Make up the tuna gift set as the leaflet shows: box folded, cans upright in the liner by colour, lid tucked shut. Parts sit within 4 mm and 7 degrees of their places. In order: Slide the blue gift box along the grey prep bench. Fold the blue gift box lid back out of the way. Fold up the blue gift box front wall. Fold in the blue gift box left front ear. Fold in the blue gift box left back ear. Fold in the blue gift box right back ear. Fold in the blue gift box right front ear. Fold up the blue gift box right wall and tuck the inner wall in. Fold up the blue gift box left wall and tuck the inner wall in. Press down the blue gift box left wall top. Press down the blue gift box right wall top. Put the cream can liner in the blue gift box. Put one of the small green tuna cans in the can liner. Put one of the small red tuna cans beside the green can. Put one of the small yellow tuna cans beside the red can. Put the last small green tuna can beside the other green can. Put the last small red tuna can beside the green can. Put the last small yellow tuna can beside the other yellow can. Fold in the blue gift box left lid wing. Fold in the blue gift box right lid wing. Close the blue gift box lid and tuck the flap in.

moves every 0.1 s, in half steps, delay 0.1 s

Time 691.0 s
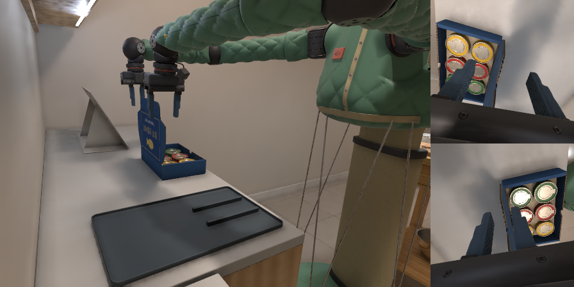C514 R423532516507599492585498553026e499469619 L461533452496599510417502445071e554462358

hold
hold
R504508499500502500500 L504510499500504500460
R504522499500504500500 L501522497500506500460
R502530499 L502530499500506500460
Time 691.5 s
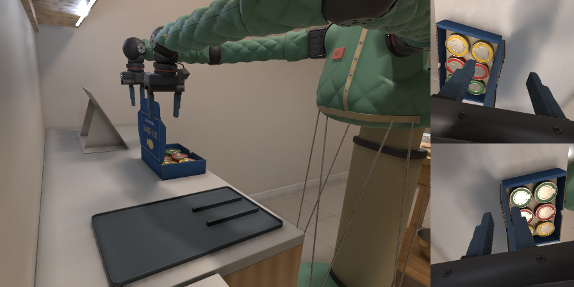C514 R423534516507599492585498552026e500470619 L461534452496599510416502446070e554463359

R502526499 L502528499500502500466
R504528499 L504528499
R506526498 L504526499
R504514499 L504514499
hold
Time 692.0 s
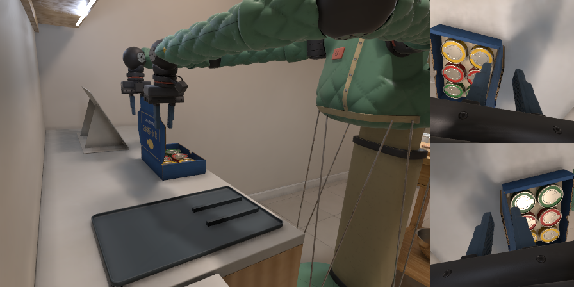C514 R423542516507599492586498552026e500474619 L461543452496599509415502447026e554467359

hold
hold
R504496499
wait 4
R504494501 L506494500
hold
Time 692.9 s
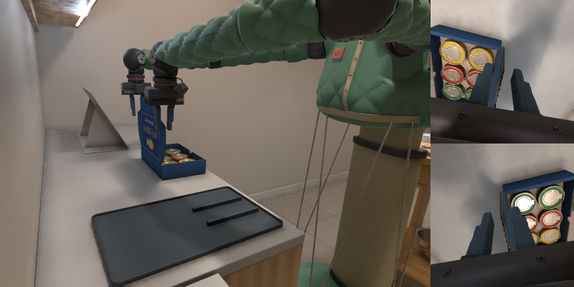C514 R423542516507599492586498551026e500474619 L462542453496599510415502447026e554467359

R504494501
hold
hold
R503496497500500500475 L502498499500500500474
hold
hold
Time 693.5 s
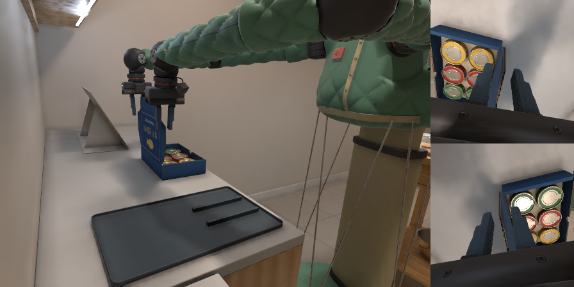C514 R423542516507599492586498551026e500474619 L462542453496599510415502447023e554467359

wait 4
L503496497
hold
hold
R504496501500504500500 L504496499500498500500
R509496501500522500500 L507496502500478500500e492500509
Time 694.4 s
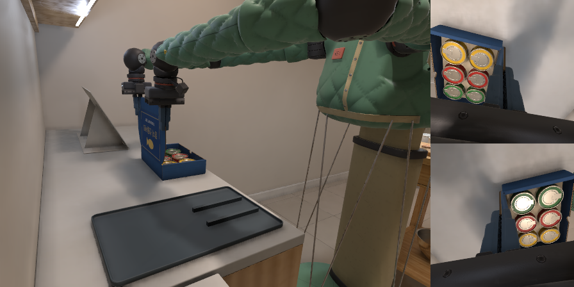C514 R423542516507599492586498551002e500474620 L462542453496599510415502447002e554467359

R514496504500542500500e499506498 L513496506500456500500
R518496505500554500500 L513496508500444500500
R518496503502556499500 L514496510500444500500
R519496500502558499500 L512496511500442500500
R519496500502558499500 L511496513500440500500
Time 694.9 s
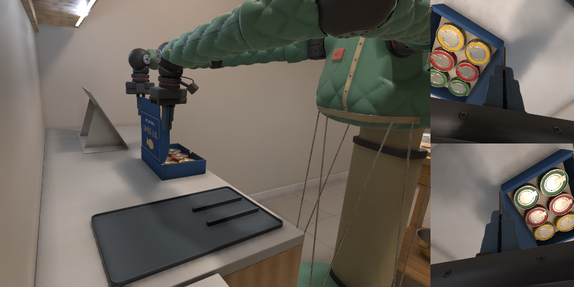C514 R427542517503599490599499512002e502474624 L464542455493600506444501417002e554466359

R518496498502556499500e498506494 L509496514500442500500
R518496496502558499500e495502491 L509496514499442498500e484506522
R517496494502558499500e494504489 L507496515499444498500e481504525
R517496494502558499500e494506487 L505496515499444498500e480508528
R516496493502558499500 L503496516500442500500e480510528
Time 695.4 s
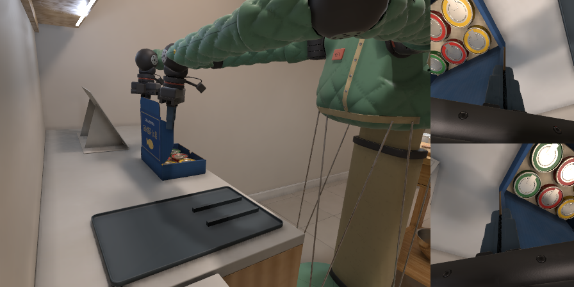C514 R431542516497600491590499455002e504474627 L465542459491600501499501400002e551466363

R516496491502558499500 L501496516500442500500e478512530
R515496489502558499500 L499496515500442500500e478510530
R513496487502558499500 L499496515500442500500
R513496487500558500500 L498496513500444500500
R512496486501558502500 L495496512500444500500
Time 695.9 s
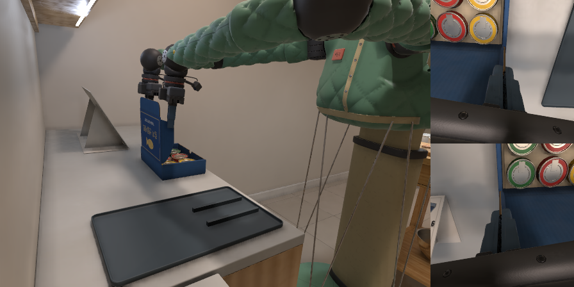C514 R434542514493600495559500419002e503474625 L464542463492600496546500411002e547467368

R510496486501558502500 L493496511500444500500
R508496485500556500500e486508469 L493496511500444500500e479512532
R505496490500536500500 L497496505500464500500
R503496495500514500500 L501496502500486500500
hold
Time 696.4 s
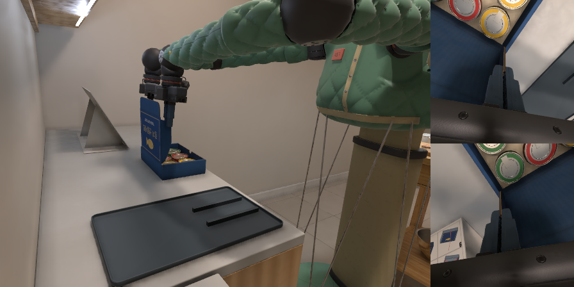C514 R435542511491600499520500402002e502475623 L462542466495600493578499437002e544468372

L504496499
R502496499500500500538 L504496499500500500538
hold
hold
R504498499
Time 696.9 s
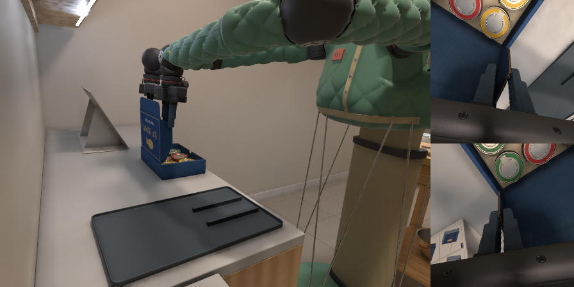C514 R435542511491600499520501402028e502475622 L462542466495600493578499438040e544468372

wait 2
R504496499
hold
R504494499500498500500 L504496499501502502500
R499490504500476500500 L506490494501524502500
R497484509500450500500 L511484488502550499500
